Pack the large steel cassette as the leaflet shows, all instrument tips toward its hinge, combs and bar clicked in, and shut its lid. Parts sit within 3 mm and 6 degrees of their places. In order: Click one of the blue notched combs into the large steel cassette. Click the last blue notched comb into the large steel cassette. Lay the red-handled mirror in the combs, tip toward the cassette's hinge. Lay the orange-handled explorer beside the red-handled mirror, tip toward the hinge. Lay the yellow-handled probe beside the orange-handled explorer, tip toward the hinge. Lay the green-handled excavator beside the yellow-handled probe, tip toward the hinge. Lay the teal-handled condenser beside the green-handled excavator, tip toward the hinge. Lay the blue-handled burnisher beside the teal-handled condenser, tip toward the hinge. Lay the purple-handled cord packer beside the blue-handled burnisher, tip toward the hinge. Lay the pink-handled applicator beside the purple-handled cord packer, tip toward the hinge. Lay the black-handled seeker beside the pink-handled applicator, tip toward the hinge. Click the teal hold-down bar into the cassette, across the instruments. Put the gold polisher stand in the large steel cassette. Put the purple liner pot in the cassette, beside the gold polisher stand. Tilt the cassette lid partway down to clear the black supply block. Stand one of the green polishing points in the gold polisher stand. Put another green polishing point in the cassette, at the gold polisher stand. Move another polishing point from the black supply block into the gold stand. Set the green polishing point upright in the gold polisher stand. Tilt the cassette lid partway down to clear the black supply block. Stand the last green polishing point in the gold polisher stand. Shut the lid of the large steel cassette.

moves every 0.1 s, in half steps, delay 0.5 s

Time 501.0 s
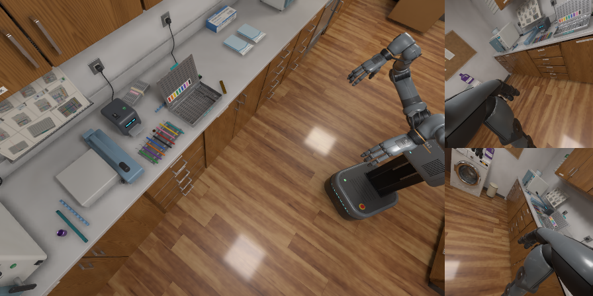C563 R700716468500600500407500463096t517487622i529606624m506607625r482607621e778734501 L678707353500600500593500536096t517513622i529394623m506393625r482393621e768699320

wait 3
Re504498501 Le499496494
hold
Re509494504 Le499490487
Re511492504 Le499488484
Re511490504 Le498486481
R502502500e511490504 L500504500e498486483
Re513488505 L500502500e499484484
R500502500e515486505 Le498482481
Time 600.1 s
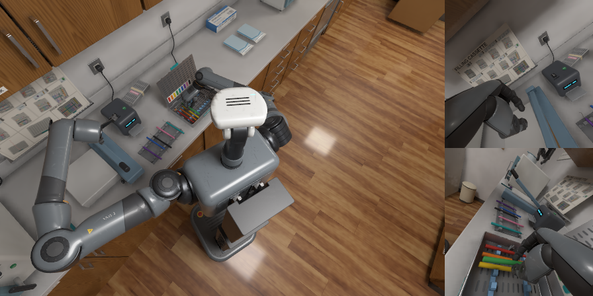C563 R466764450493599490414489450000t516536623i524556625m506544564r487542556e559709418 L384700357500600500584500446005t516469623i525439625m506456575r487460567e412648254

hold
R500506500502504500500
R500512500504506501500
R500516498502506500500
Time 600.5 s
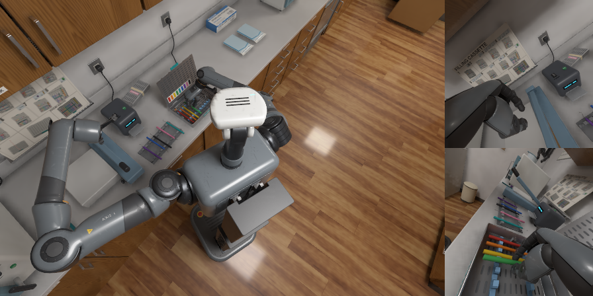C563 R468766453493599490414489450000t517536623i524556625m506545563r486543556e558709418 L384700357500600500584500446005t516469623i525439625m506456575r487460567e412648254

R500516500t501506499i499494498
Rt501502499i500498499
Rt500499500i500501500
Rt500499500i500501500
Rt500498500i500502500
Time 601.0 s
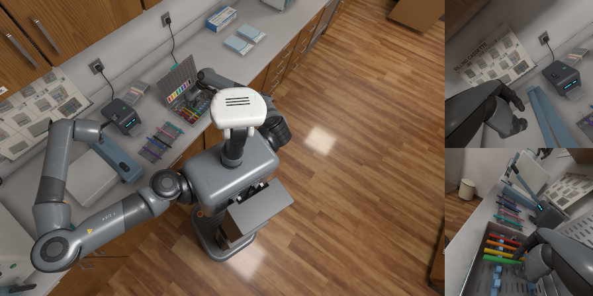C563 R468768454493599492413489452000t517536623i524556625m506545563r486543556e559710418 L384700357500600500584500446005t516469623i525439625m506456575r487460567e412648254

Rt500498500i500502500
Rt500497500i500503500
Rt500498500i500503500m500500501r500500501
Rt500499500m500499502r500499502
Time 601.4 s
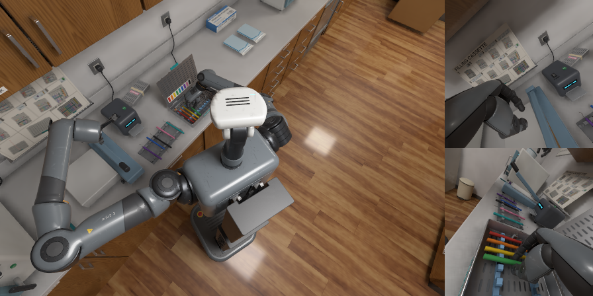C563 R468770454492599491412489453000t517535624i524558625m506545563r486543556e559711417 L384700357500600500584500446005t516469623i525439625m506456575r487460567e412648254

hold
Ri500502500
hold
Ri500502500
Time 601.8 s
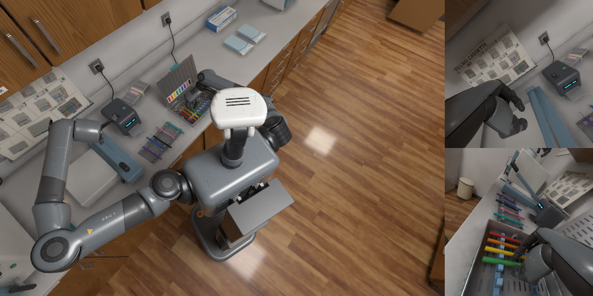C563 R468770454492599491412489453004t517532624i525560625m506545563r486543556e559711417 L384700357500600500584500446005t516469623i525439625m506456575r487460567e412648254

hold
Ri500502501
R500498500
R500486500
R497472495t500501500i500501500m500500510r500498508
R491464484498498500500i500499500m500500507r500500507
R483464466496498501500i500498500m500500506r500500506
R464474439494496501500m500500503r500500503
R445486414492494500500e485508495
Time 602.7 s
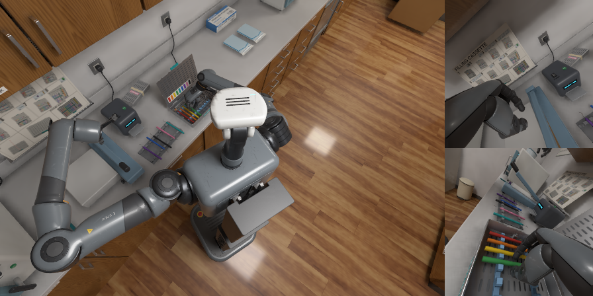C563 R468770454492599491412489453004t517532624i525561625m506544565r487542558e559711417 L384700357500600500584500446005t516469623i525439625m506456575r487460567e412648254

R434498406493492503500t500499500r500499501e473512492
R432506410495490505500
R439516423495492505500
R450522438495494505500
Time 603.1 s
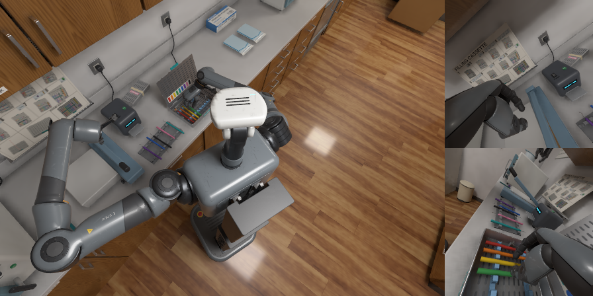C563 R466763450492599490413488453004t517533624i525562625m506544572r487541565e560710418 L384700357500600500584500446005t516469623i525439625m506456575r487460567e412648254

R470522461497496503500
R484518480500498502500
R493510492
R498504498
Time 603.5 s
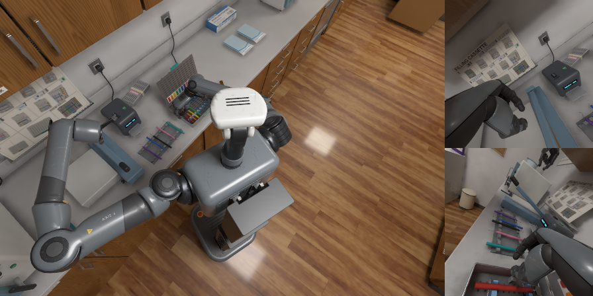C563 R452762431491598485416485448003t517532624i525561625m506544575r487540567e555712416 L384700357500600500584500446005t516469623i525439625m506456575r487460567e412648254

hold
hold
hold
R500508500
